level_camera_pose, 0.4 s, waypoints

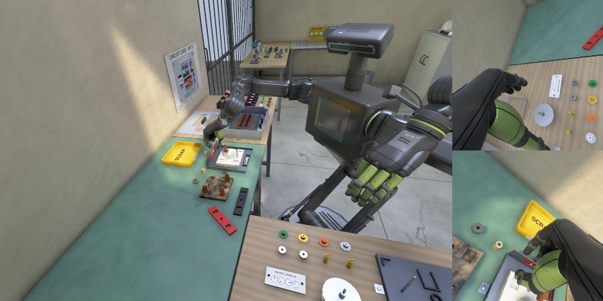R -100 538 799, 0 100 0, -96 0 28, 14, tips 15 26 124, 16 68 125, 7 43 74, -10 41 65, -22 40 58. L 298 366 345, 0 100 0, 93 0 36, 96, tips 15 12 123, 21 -106 124, 4 -106 125, -13 -107 122, -28 -104 102. Base. Camera 1537, -5 58 81, 100 8 0
R475635450500600500404500528014t500500500i500500500m500500500r500500500l500500500 L574591336500600500593500536096t500500500i500500500m500500500r500500500l500500500 B500500500

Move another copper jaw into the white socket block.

R466642421500600500404500527015r500500501 L575591336
